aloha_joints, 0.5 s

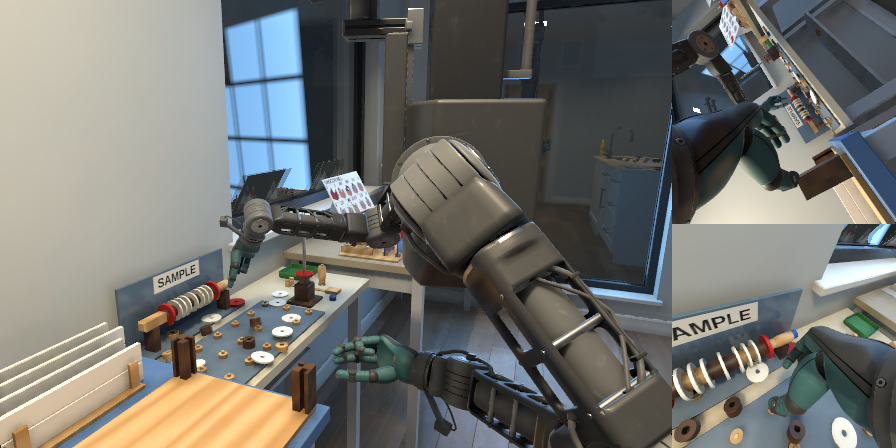R joints 20 47 -25 108 21 -90 104, 554 -359 128, 25 26 -93, 37 -92 -16, 31, tips 15 15 124, 15 79 125, 6 43 74, -10 40 66. L joints -44 35 -57 125 -126 -45 21, 188 42 129, 97 23 -2, -23 97 -1, 45, tips 15 -17 124, 24 -77 126, 7 -77 125, -10 -40 66. Torso joints 371. Base. Camera 90 781 557, 14 -97 -22, -99 -15 0
[-0.766, 0.605, -1.001, 2.183, -2.195, -0.786, 0.365, 0.47, 0.015, -0.017, 0.124, 0.024, -0.077, 0.126, 0.007, -0.077, 0.125, -0.010, -0.040, 0.066, 0.342, 0.820, -0.442, 1.885, 0.364, -1.568, 1.809, 0.33, 0.015, 0.015, 0.124, 0.015, 0.079, 0.125, 0.006, 0.043, 0.074, -0.010, 0.040, 0.066, 0.371, 0.000, 0.000, 0.000]

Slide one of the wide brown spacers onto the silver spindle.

[-0.764, 0.604, -1.002, 2.181, -2.196, -0.785, 0.366, 0.47, 0.015, -0.017, 0.124, 0.024, -0.077, 0.126, 0.007, -0.077, 0.125, -0.010, -0.040, 0.066, 0.467, 0.572, -0.604, 1.614, 0.169, -1.600, 1.951, 0.33, 0.014, 0.015, 0.124, 0.015, 0.079, 0.125, 0.006, 0.043, 0.074, -0.010, 0.040, 0.066, 0.371, 0.000, 0.000, 0.000]
